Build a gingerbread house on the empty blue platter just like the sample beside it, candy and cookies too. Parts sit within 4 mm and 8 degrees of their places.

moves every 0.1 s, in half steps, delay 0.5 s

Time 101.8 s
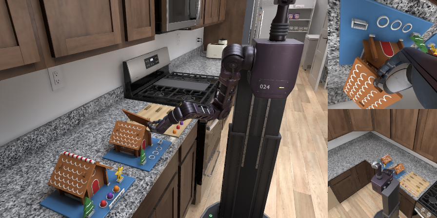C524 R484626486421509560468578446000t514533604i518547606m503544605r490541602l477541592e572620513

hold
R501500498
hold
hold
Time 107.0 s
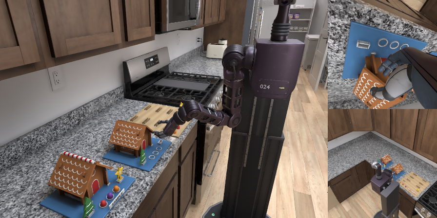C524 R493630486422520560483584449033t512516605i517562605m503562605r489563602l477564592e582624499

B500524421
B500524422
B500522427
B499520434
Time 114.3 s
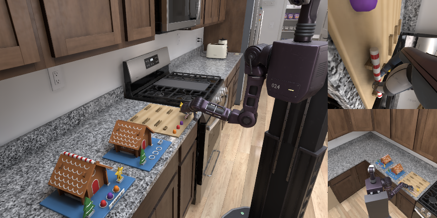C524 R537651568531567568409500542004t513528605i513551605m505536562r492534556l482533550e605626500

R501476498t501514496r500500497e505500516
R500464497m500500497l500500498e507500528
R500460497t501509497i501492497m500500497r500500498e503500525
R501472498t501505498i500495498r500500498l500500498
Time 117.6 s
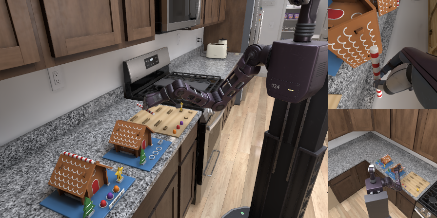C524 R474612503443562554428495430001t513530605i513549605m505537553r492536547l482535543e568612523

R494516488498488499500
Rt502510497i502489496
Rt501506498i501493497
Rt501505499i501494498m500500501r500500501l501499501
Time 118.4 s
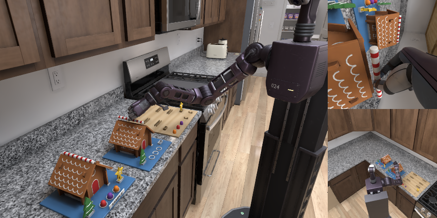C524 R460616481433567532458501409001t513530605i513549605m505537553r492536547l482535543e554603519

hold
hold
hold
R504500498
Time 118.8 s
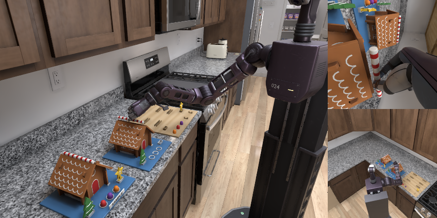C524 R460616481433567531458500409002t513529605i513549605m505537555r492535549l482534544e554603519

R505502496
R505504496
R504506498
R503508500500502500500
R503510500
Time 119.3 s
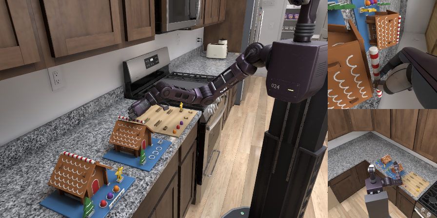C524 R460616481433567531458500409002t513529605i513549605m505537556r492535550l482534545e554603519

R501510498
R501508498
hold
hold
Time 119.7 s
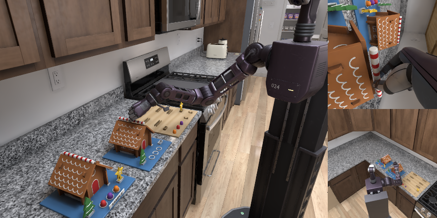C524 R461617481433567531458500409002t513529605i513549605m505537556r492535550l482534545e554603519

hold
Rt500505499i500496499
Rt500502500i500499500
Rt500499500i500501500
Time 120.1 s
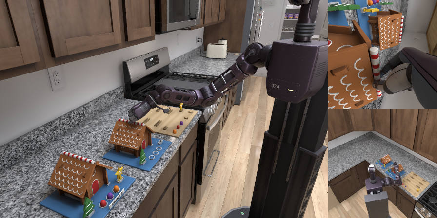C524 R460619481433567532457500410002t513529605i513549605m505537556r492535550l482534545e555604519

Rt500497500i500503500
Rt501495500i500505500
Rt500483499i499516500m500500502r500500502l500499502
Rt500486499m500501503r500500503l501499502
Ri500510500m500501503r500500503l501499503
Rm500499504r500500503l501499502
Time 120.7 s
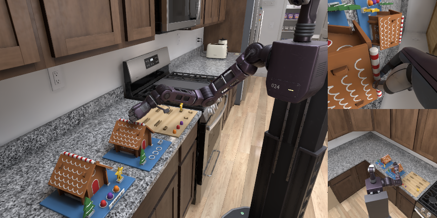C524 R461619481433567532457500410003t513528605i513550606m505537556r492535550l482534545e555604519

hold
R503500500m500499503l500500502
Rr500500501l500500501
R504498498l500500501
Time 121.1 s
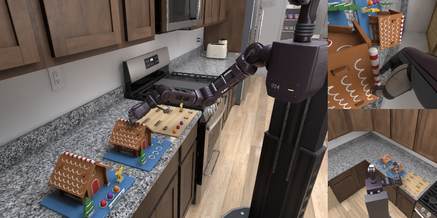C524 R460619481433567532457500410022t513515605i512563606m505538557r492535551l482533546e555604519

R508486496
R515476494t500501500r500499501
R522462491
R526456489497500500500
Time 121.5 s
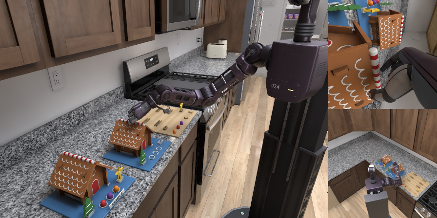C524 R461619481433567532457500410027t513512604i513566606m505537562r492535554l482532549e555604519

R515462496485500496500
R504474508472498491500
R496488522464494491500e504496521
R496498532463492492500
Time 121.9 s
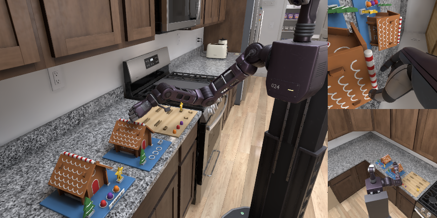C524 R462616480433567532457500410027t513512604i513566606m505537562r492534555l482532550e555604519

R498506539462490494500
R503510542462490494500
R508516546463492492500
R514518548462494491500
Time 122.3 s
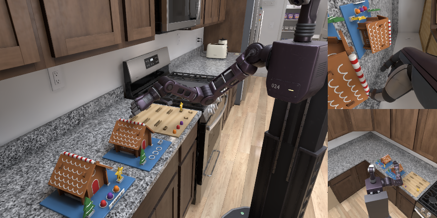C524 R465609480435573522458490410026t513513604i513566606m505537562r492534555l482532550e555603521

R521522551461496488500
R527526553464500485500
R534530554467504480500
R540532553467506477500
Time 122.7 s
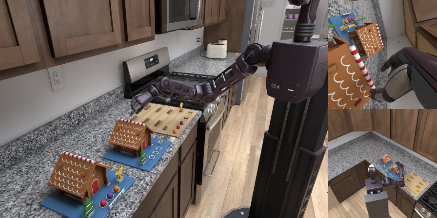C524 R464611488439579497463468413026t513513604i513566606m505537562r492534555l482532550e558603528

R545532549471510475500
R548532549473512472500
R551530546476514472500
R553530543479514471500
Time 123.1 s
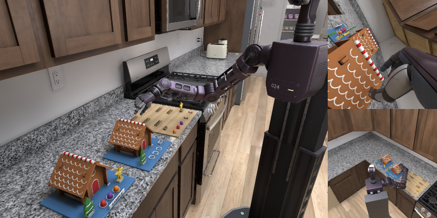C524 R468616498446580475460450423026t513513604i513566606m505537562r492534555l482532550e563604533

R555530540481514468500
R555528537481516468500
R553526536484516468500e543508513
R553526533486516469500e543506513
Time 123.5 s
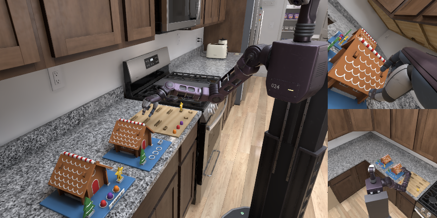C524 R478623509458583462445444438026t513513604i513566606m505537562r492534555l482532550e571607537

R554526531487516468500
R554524528487516468500
R554526528487518468500
R551524526489518469500
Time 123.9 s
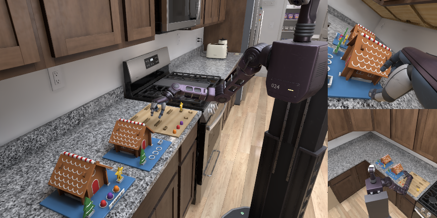C524 R489629517472584454428450452026t513513604i513566606m505537562r492534555l482532550e581609541

R550522523487516468500
R550520523487516468500
R549520522487516468500
R544520518487516468500
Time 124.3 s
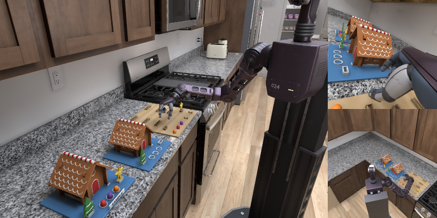C524 R501634524486584448413464466026t513513604i513566606m505537562r492534555l482532550e590610544

R536518512486516472500
R524512508489512479500
R513506502491506488500
hold
